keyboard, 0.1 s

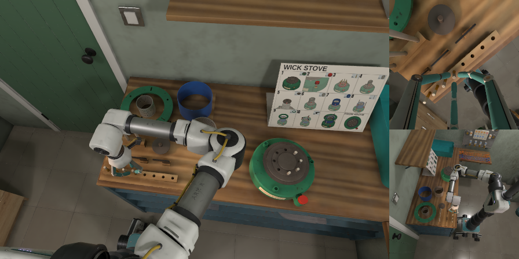R -293 949 297, 0 100 0, 18 0 -98, 22, tips 0 -17 199, 15 9 200, -15 9 200. Base. Camera 1893, -4 89 45, 100 4 0

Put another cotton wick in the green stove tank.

> f4
